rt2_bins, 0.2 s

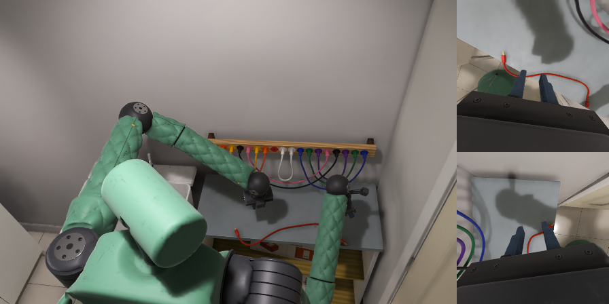R 674 -469 168, 15 -31 -94, -93 -37 -3, 36. L 634 -102 186, 19 7 -98, 37 -93 0, 28. Camera -262 -316 1534, 64 22 -73, 21 -97 -11

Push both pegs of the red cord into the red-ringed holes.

0 119 132 108 126 129 99 169 118 149 106 128 128 135 191
